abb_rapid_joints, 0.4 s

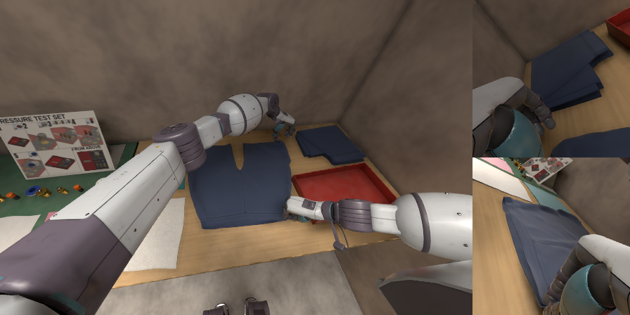R joints 55 85 -89 134 14 -16 41, 371 -244 33, 11 13 -99, 65 74 17, 0, tips 17 47 153, 25 63 155, 9 55 78. L joints 85 -9 -81 43 85 -49 -30, 784 -335 87, -1 -1 -100, -28 96 -1, 56, tips 22 -19 153, 30 -96 154, 5 -96 155. Torso joints 526. Base. Camera 157 -8 696, 64 -7 -77, -12 -99 0
T_ROB_R: MoveAbsJ [54.6,84.8,-89.1,134.2,13.7,-16.5,41.0], vmax, fine, tool0;
T_ROB_R: g_MoveTo 0.0;
T_ROB_R: Set_thumb [17.5,47.1,153.0];
T_ROB_R: Set_index [25.4,63.2,154.7];
T_ROB_R: Set_middle [9.0,55.5,78.3];
T_ROB_L: MoveAbsJ [85.0,-8.6,-80.6,43.0,85.3,-49.5,-30.1], vmax, fine, tool0;
T_ROB_L: g_MoveTo 56.3;
T_ROB_L: Set_thumb [21.7,-19.3,153.4];
T_ROB_L: Set_index [29.8,-95.9,154.5];
T_ROB_L: Set_middle [5.5,-96.1,154.8];
Set_torso [525.7];
Set_base [0.0,0.0,0.0];

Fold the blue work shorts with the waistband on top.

T_ROB_R: MoveAbsJ [54.6,84.8,-89.1,134.2,13.8,-16.4,41.0], vmax, fine, tool0;
T_ROB_R: Set_thumb [24.7,77.9,140.2];
T_ROB_R: Set_index [31.1,33.3,139.7];
T_ROB_R: Set_middle [9.0,55.5,78.2];
T_ROB_L: MoveAbsJ [84.2,-10.2,-80.3,40.7,85.4,-48.8,-32.6], vmax, fine, tool0;
T_ROB_L: Set_thumb [21.4,-18.5,153.5];
T_ROB_L: Set_index [29.7,-96.6,154.5];
Set_base [0.2,-0.1,0.0];
